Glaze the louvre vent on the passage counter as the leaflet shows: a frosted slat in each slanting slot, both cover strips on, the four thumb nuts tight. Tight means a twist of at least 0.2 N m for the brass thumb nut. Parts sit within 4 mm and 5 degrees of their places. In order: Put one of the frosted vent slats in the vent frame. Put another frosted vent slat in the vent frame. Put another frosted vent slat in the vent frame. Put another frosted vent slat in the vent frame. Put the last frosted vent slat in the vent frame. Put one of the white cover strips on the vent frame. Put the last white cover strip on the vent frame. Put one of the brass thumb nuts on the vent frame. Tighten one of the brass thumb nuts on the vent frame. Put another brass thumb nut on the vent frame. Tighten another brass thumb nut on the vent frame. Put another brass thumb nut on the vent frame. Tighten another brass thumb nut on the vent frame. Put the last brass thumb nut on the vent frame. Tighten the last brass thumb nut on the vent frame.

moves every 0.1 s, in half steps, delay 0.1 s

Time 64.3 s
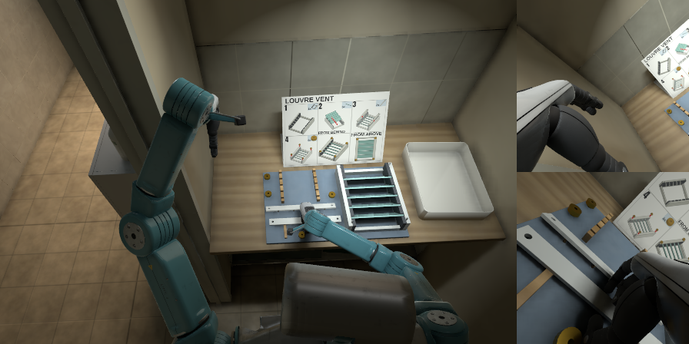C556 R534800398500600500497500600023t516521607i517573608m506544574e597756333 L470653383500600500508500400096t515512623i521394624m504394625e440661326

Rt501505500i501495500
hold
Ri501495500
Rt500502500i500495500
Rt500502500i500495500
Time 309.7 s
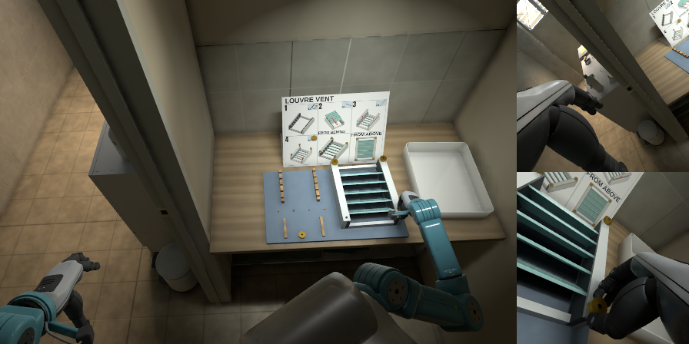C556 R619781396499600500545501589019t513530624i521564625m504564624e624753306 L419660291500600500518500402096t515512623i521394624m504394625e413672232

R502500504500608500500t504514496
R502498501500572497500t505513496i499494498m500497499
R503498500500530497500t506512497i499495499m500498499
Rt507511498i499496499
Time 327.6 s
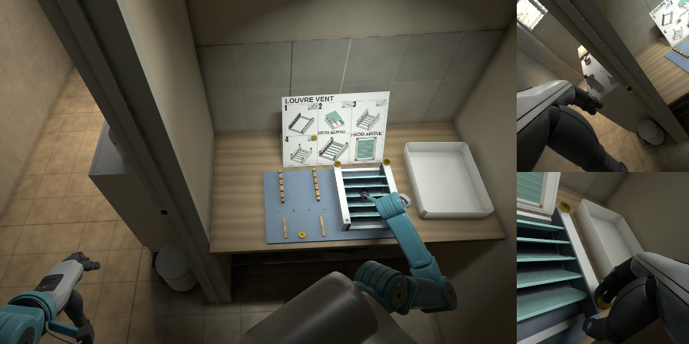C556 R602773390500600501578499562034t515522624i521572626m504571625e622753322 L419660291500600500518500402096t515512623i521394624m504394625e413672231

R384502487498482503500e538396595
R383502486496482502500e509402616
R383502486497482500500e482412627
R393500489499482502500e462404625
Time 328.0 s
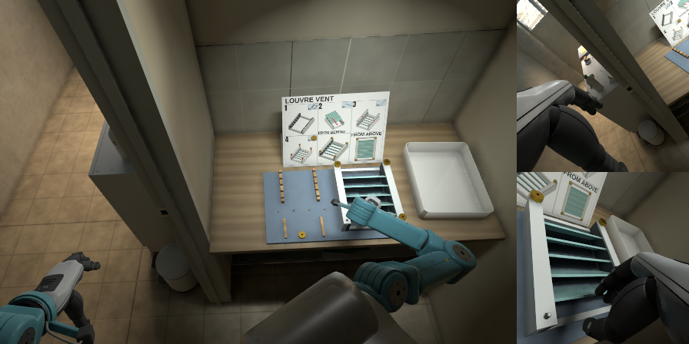C556 R580773388500600500570499571034t515522624i521572626m504571625e627737338 L419659291500600500518500402096t515512623i521394624m504394625e413672231

R402500490499484502500e445392620
R414500491499486502500e424362613
R429498494499490502500e407342598
R436498494499492502500
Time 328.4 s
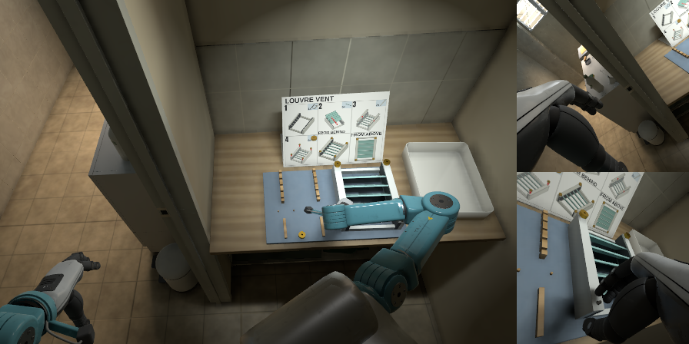C556 R558773386501600501560499580034t515522624i521572626m504571625e610704369 L419659291500600500518500402096t515512623i521394624m504394625e413672232

R434500493497490500500
R419500494499488502500
R399504491499484502500
R410530489499486502500
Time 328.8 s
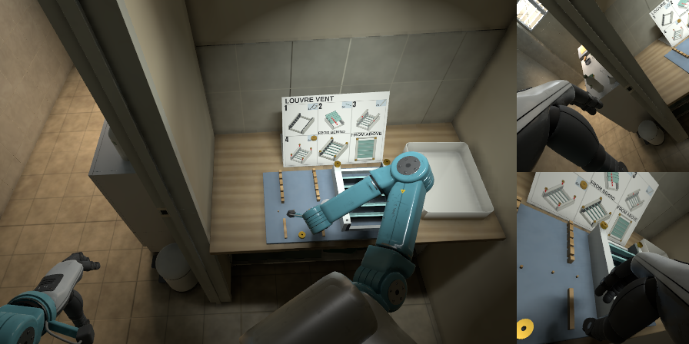C556 R542773385501600501554499584034t515522624i521572626m504571625e584687379 L419659291500600500518500402096t515512623i521394624m504394625e413672232

R440558492499490502500
R472566498
R492556501499498502500
R499544502
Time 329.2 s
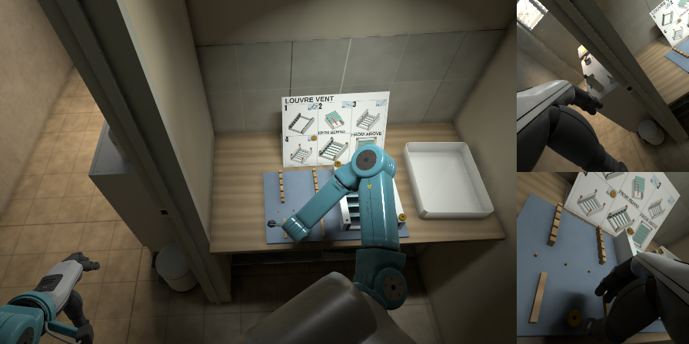C556 R531784384500600500549500587034t515522624i521572626m504571625e568691382 L419660291500600500518500402096t515512623i521394624m504394625e413672232

R500536500
R500522500
hold
hold
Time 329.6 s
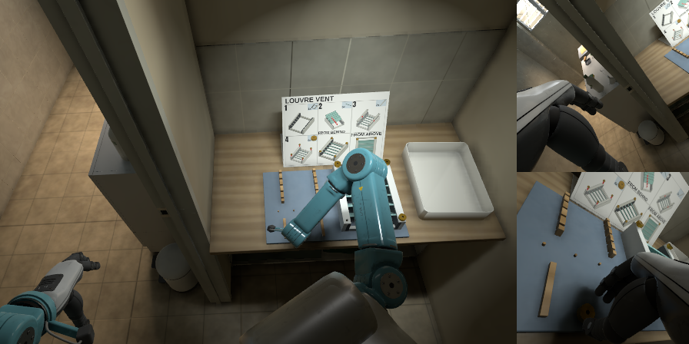C556 R530790384500600500548500588034t515522624i521572626m504571625e566694383 L419660291500600500518500402096t515512623i521394624m504394625e413672232

R500512500
R500526500
R499532502
R500526500
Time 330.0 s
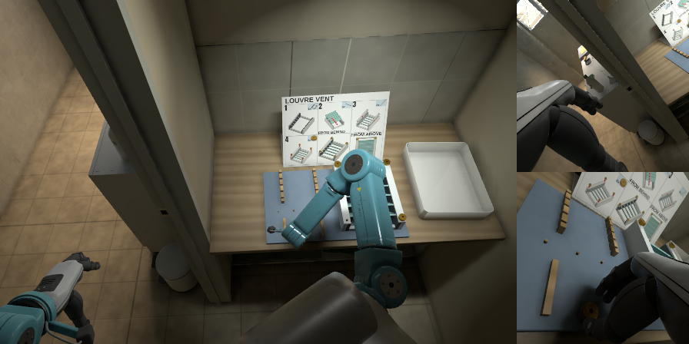C556 R530794384500600500548500587034t515522624i521572626m504571625e564696383 L419660291500600500518500402096t515512623i521394624m504394625e413672232

R500516500e486504500
hold
R500500500
Rt500502501i500496500m500497500
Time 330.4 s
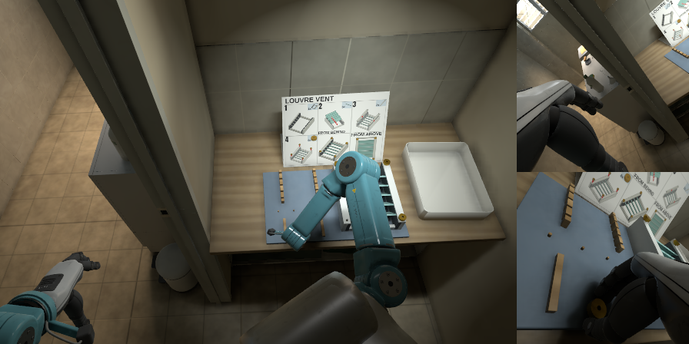C556 R530797384500600500548500588034t515522624i521572626m504571625e562697383 L419659291500600500518500402096t515512623i521394624m504394625e413672231

Rt500504501i500494500m500495500
Rt500504500i500494499
Rt500506500i500493500m500495500
Rt500506500i500494500m500495500
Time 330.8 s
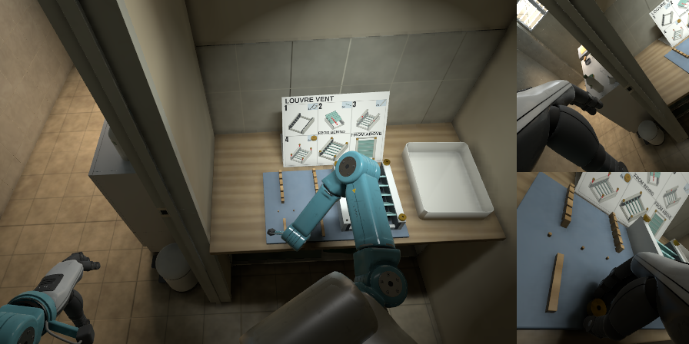C556 R530797384500600500548500588026t515526625i521566625m504567625e562697383 L419660291500600500518500402096t515512623i521394624m504394625e413672231

Rm500495500
Rt500499500i500500499m500495500
Rt501504499i500496499m500499500
Rt501509497i500493498m500499499
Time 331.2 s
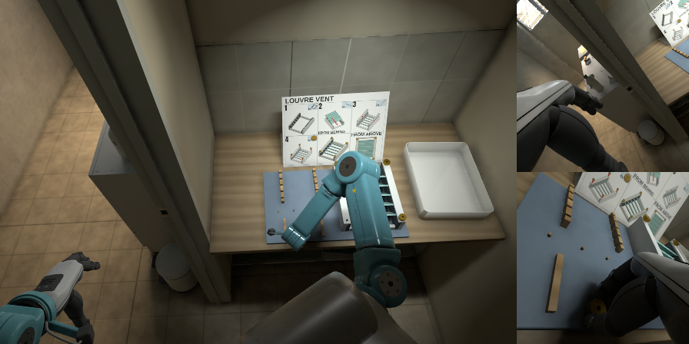C556 R530797384500600500548500588021t515528625i521563626m504563626e562697383 L419659291500600500518500402096t515512623i521394624m504394625e413672231

Rt501512497
Rt501510497m500498498
Ri499493498m500497499
Rt501510498
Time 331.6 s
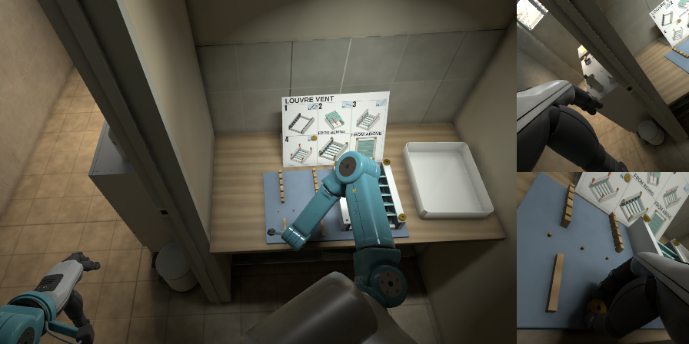C556 R530797384500600500548500588019t515529624i522562626m504563625e562697383 L419660291500600500518500402096t515512623i521394624m504394625e413672231

hold
Ri499492498
hold
Rt501511497
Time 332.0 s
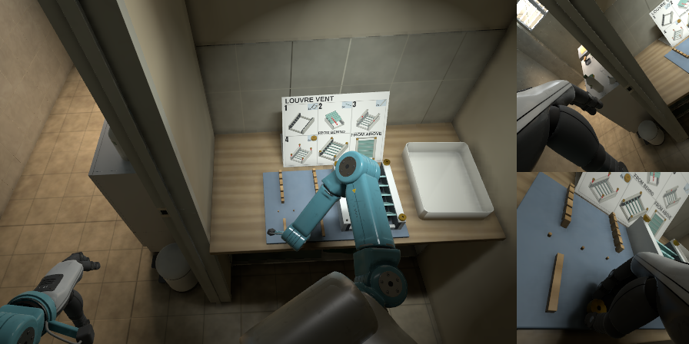C556 R530797384500600500548500588019t515529625i521562626m504563625e562697383 L419659291500600500518500402096t515512623i521394624m504394625e413672231

hold
hold
Ri500491497m501497498
Rt500511497
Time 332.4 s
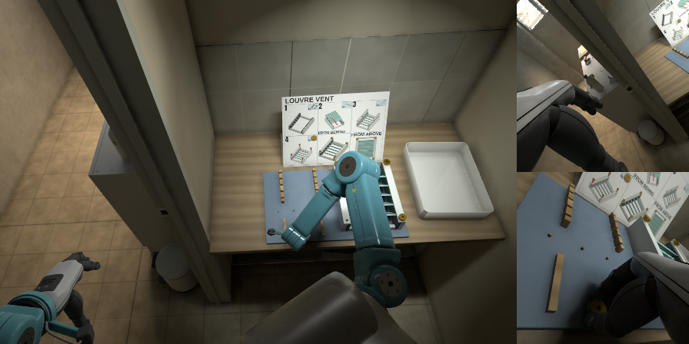C556 R530797384500600500548500588019t515529624i521562626m504563625e562697383 L419660291500600500518500402096t515512623i521394624m504394625e413672231

Rt500512497
hold
Rm500496499
R500502500e487492498 L501492498e501494498
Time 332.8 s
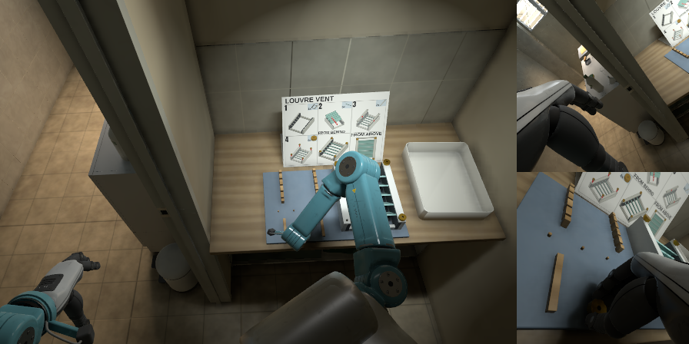C556 R530797384500600500548500588019t514529624i522561626m504563625e562697383 L419660291500600500518500402096t515512623i521394624m504394625e413672231

Rt502513496e470476494 L501482498e504482498
Re456466489 L501476498e505476496
R500500500e451464486 L500478500e505476496
Re462472488 L499484502e504482498
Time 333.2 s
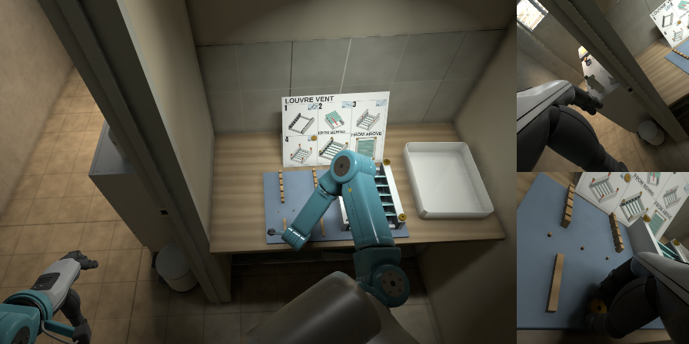C556 R530797384500600500548500588018t514529624i522562626m504563625e554691382 L419655290500600500518500402096t515512623i521394624m504394625e414668231

L498494503
hold
hold
hold
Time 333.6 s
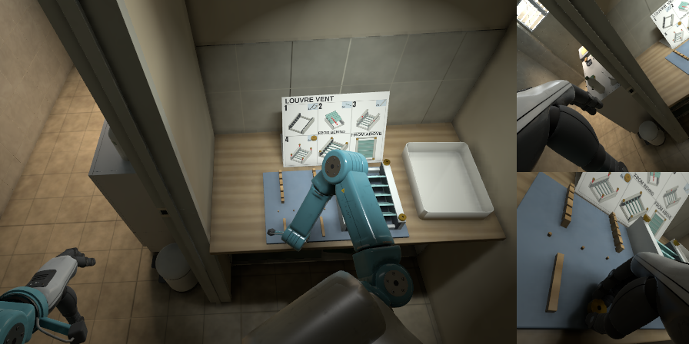C556 R530797384500600500548500588018t514529624i522562626m504563625e552689381 L419654291500600500518500402096t515512623i521394624m504394625e414667231

hold
R509474501500488500500e537488504
R518448503500476500500e580476507
R527424504500464500500e610460499
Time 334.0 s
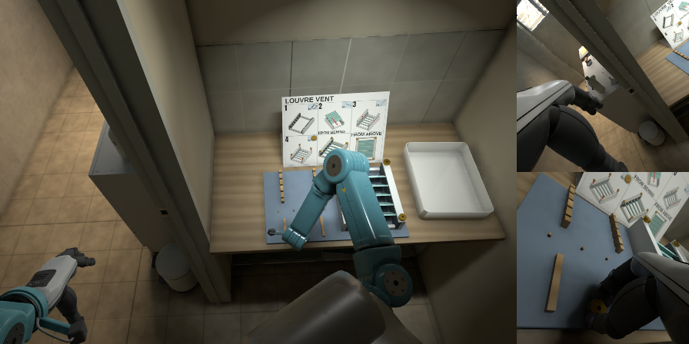C556 R531795384500600500545500589018t515529624i522562626m504563625e554688381 L419654291500600500518500402096t515512623i521394624m504394625e414667231

R533414506500458500500e609438484
R533416506500456500500e608430471
R534426504500454500500t503513497e612438459
R538442505500448500500e610446447
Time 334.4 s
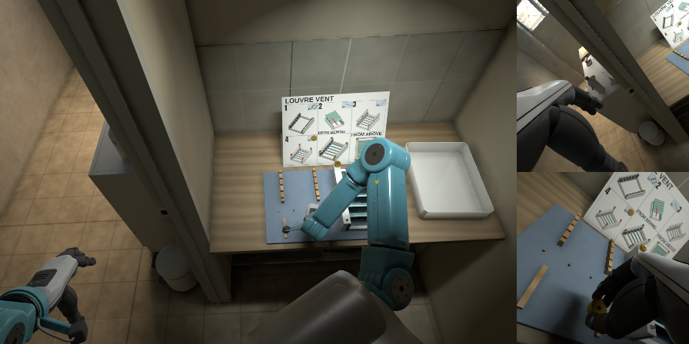C556 R538776385500600500514500599018t515529624i522562626m504563625e584673376 L419654291500600500518500402096t515512623i521394624m504394625e414667231

R542460510500442500500e595442437
R546474510500438500500e579444433
R548486509501436498500
R550494508503436500500
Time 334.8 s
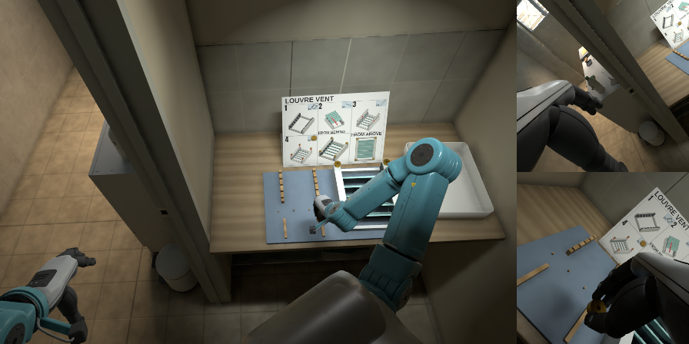C556 R547768387499600500470500595018t516529624i522562626m504563625e601662362 L419654291500600500518500402096t515512623i521394624m504394625e414667231

R553500508500436500500
R551500507498436499500
R550500508498434499500
R549500507500434500500
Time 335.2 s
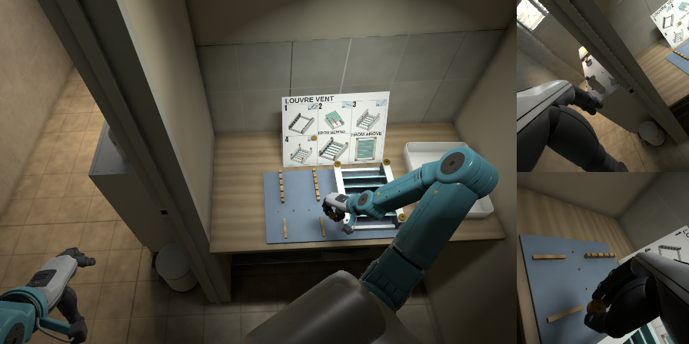C556 R557768388500600500429500571018t516529624i522562626m504563625e614662351 L419654291500600500518500402096t515512623i521394624m504394625e414667231

R550502506500436500500
R547502506498440499500t500512497i499491497
R540502506498448499500
R527510504500462500500
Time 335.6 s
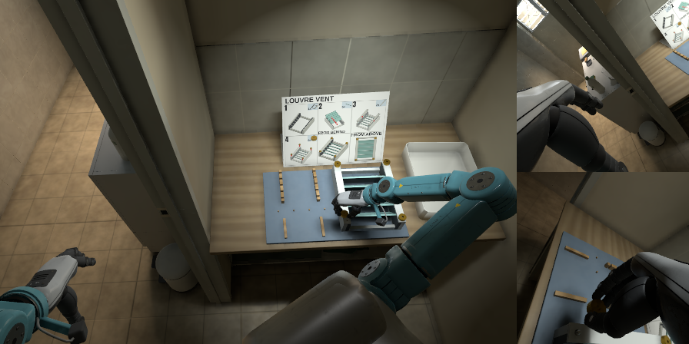C556 R567768389500600500407500537018t516529624i522562626m504563625e623669346 L419654291500600500518500402096t515512623i521394624m504394625e414667231

R515522503500478500500
R506522502498490499500
R502512501
hold
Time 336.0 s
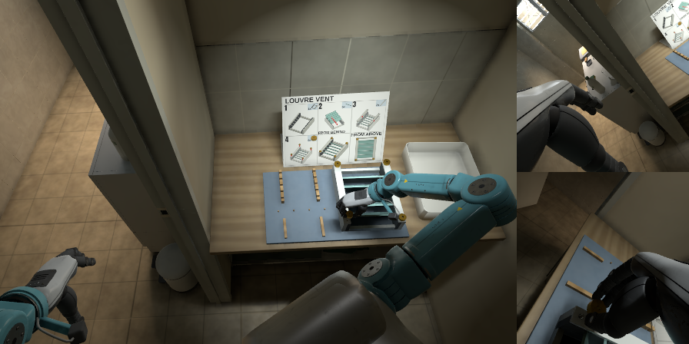C556 R571772390500600500402500517018t515529624i522562625m504563625e625675347 L419654291500600500518500402096t515512623i521394624m504394625e414667231

hold
R501514498
R503528500
R502528501
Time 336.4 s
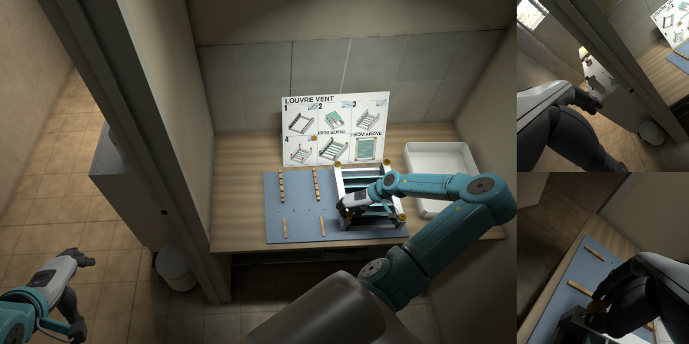C556 R571774390500600500402500518018t515529624i522562625m504563625e625677348 L419654291500600500518500402096t515512623i521394624m504394625e414667231

R500520500
R500516500
R500514500
R500508500502500501500
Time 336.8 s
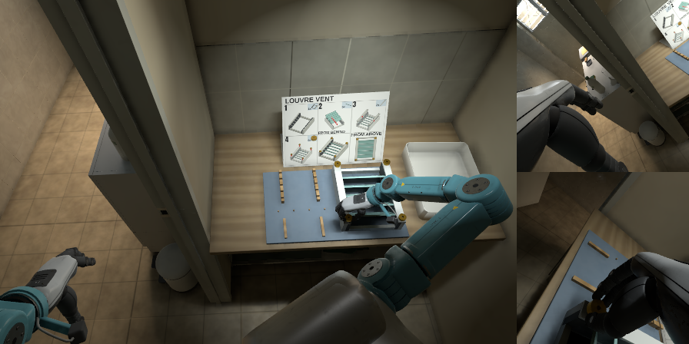C556 R571779390500600500402500518018t515529624i522562625m504563625e625680350 L419654291500600500518500402096t515512623i521394624m504394625e414667231

hold
hold
hold
R500500500500544500500
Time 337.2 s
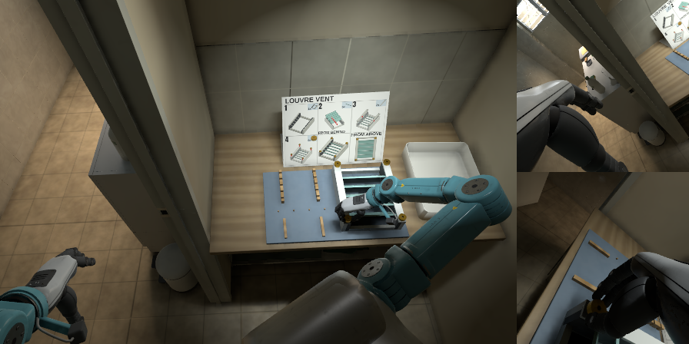C556 R571779390499600500402499518018t515529624i522562626m504563625e625680349 L419654291500600500518500402096t515512623i521394624m504394625e414667231

R499500502500590500500
R496500502500610500500
R498500503500612500500e473470518
R498500503500612500500
